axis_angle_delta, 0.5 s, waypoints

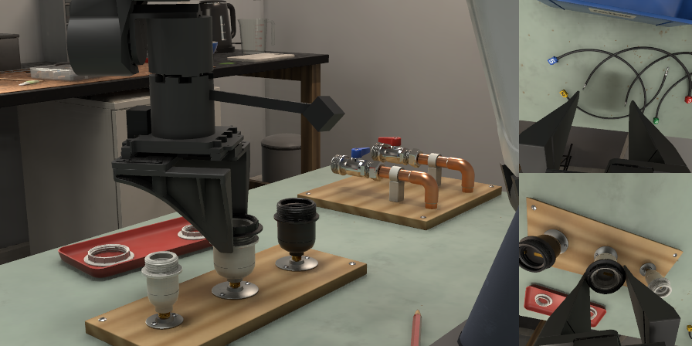R 305 -126 71, 1 -1 -100, -50 87 -1, 53. L 399 296 113, -4 -1 -100, 6 100 -1, 75. Camera -159 357 288, 65 -73 -24, -75 -66 -2

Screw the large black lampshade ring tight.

right position: 0.0 0.0 0.0; rotation: 0.00 0.00 -1.00 64.6; gripper: 5.0
left position: 0.0 0.0 0.0
